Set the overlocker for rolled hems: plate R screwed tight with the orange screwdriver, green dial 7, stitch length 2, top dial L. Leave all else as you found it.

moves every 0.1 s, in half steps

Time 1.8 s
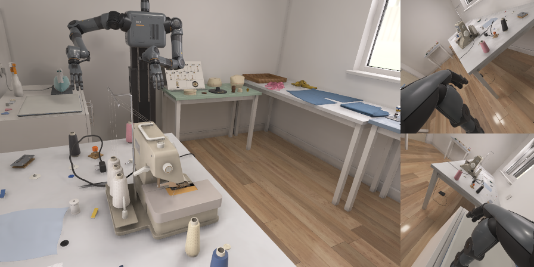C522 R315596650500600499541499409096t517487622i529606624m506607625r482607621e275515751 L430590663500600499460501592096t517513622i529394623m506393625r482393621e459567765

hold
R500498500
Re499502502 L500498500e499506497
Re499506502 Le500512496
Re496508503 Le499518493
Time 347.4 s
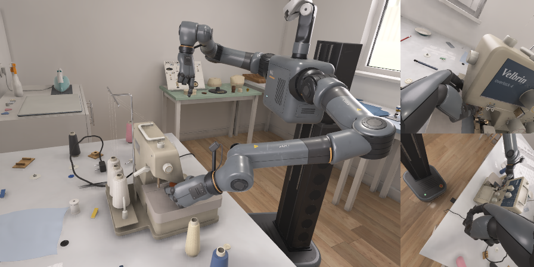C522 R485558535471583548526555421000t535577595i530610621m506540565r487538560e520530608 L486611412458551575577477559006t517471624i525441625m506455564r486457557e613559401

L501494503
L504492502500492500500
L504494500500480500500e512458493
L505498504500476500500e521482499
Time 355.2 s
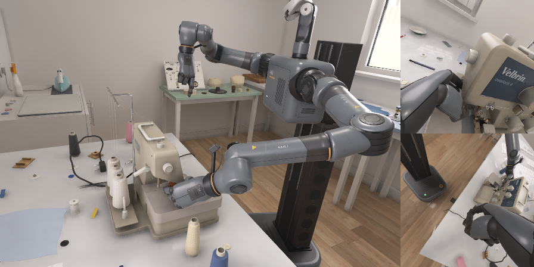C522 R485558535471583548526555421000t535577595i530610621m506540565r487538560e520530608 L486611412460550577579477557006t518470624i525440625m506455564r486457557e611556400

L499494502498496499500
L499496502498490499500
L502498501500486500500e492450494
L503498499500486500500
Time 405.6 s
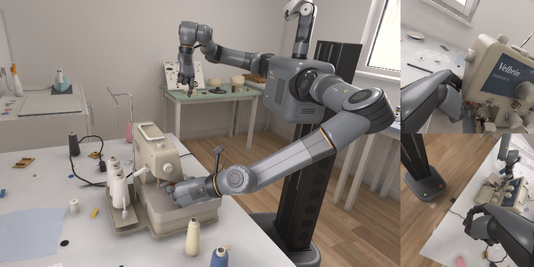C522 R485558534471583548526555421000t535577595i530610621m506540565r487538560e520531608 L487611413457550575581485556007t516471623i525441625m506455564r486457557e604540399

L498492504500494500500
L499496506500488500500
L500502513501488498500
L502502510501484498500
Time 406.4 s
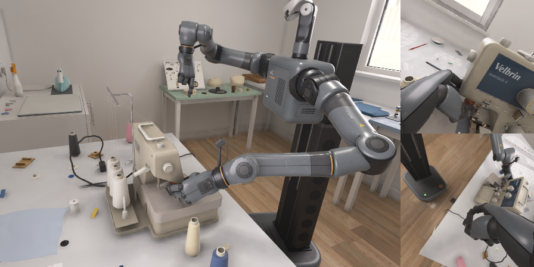C522 R485558534471583548526555421000t535577595i530610621m506540565r487538560e520531608 L487610413438550560562484577006t516471623i525441625m506455564r486457557e622572407

L501500503500468500500
L500502504499472502500
L500502504499484502500
L499506502
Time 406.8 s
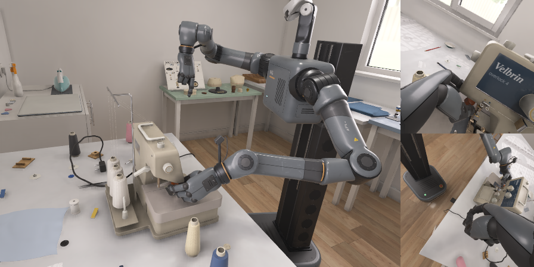C522 R485558535471583548526555421000t535577595i530610621m506540565r487538560e520531608 L488611413429550549548485586007t516471623i525441625m506455564r486457557e624588418

L497506501
L496506500500508500500
L494506499500522500500
L494506499500534500500e487402431
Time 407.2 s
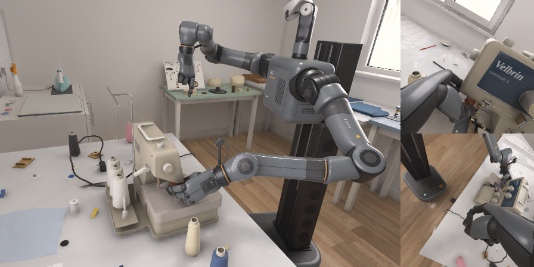C522 R485558535471583548526555421000t535577595i530610621m506540565r487538560e520531608 L487611414434550556557485581007t516471623i525441625m506455564r486457557e624584415

L492504498500540500500
L494504499501538498500
L497502496501528498500
L497504496500518500500
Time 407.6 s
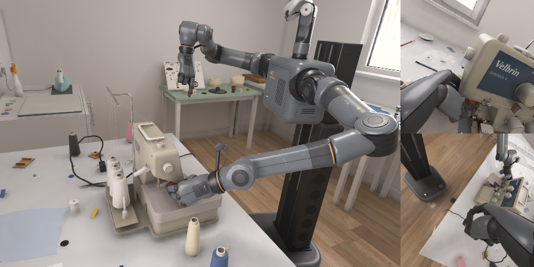C522 R485558534471583548526555421000t535577595i530610621m506540565r487538560e520531608 L487611414449549571575484565007t516471623i525441625m506455564r486457557e615555401

Re500498500 L496504500500514500500e444408486
L499502493498512499500
L498500490498512499500
L500502491500510500500
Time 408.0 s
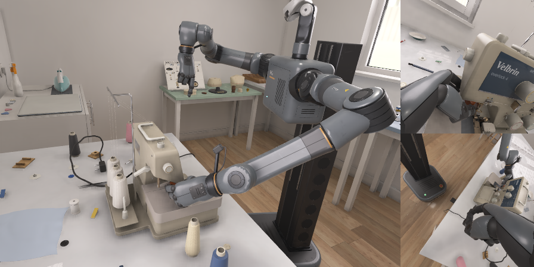C522 R485558535471583548526555421000t535577595i530610621m506540565r487538560e520531608 L486611413456550575580485558007t517472623i525441625m506455564r486457557e604539399

L502502496
Li498521490
hold
hold
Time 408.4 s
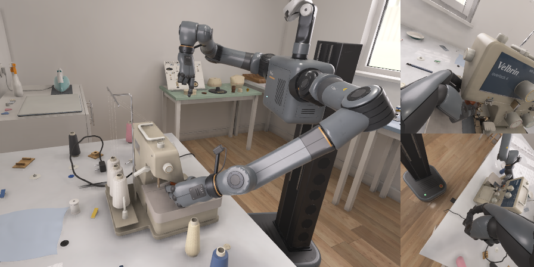C522 R485558535471583548526555421000t535577595i530610621m506540565r487538560e520531608 L487611413457549575581485556007t517471623i525441625m506455564r486457557e603538399

hold
hold
Le503504499
Le507510499
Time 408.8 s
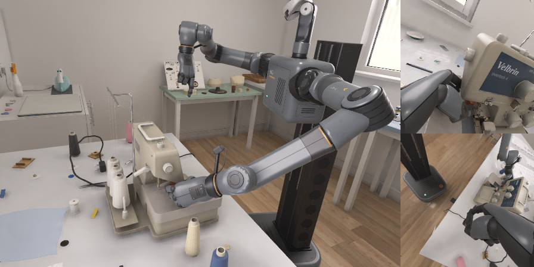C522 R485557535471583548526555421000t535577595i530610621m506540565r487538560e520530608 L487611413457550575581485556007t517471623i525441625m506455564r486457557e603539399

Re500502500 Le509518500
L500500500e512518499
L501496498e506508501
L501492498500498500500e509502500
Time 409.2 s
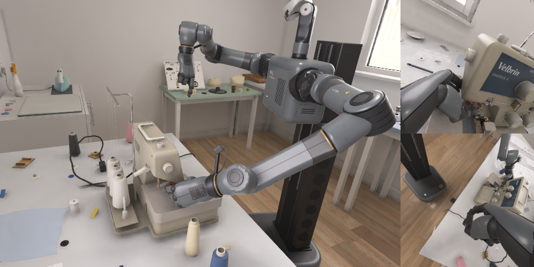C522 R485558534471583548526555421000t535577595i530610621m506540565r487538560e520531608 L487611413457550575581485557007t516471623i525441625m506455564r486457557e605541399

L506492496500490500500e527514500
L514496498501482498500
L523498498501476498500
L528496493500472500500
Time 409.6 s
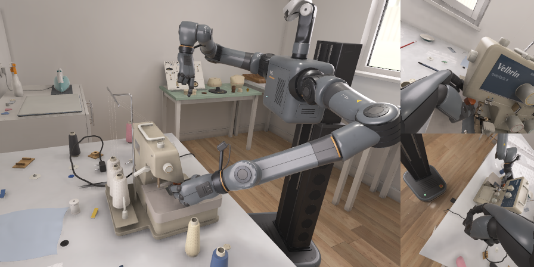C522 R485558534471583548526555421000t535577595i530610621m506540565r487538560e520531608 L489610413449550570574484565007t516471623i525441625m506455564r486457557e615549400

L531496486499470502500
L531494486499468502500
L532494489499466502500
L530496492500468500500
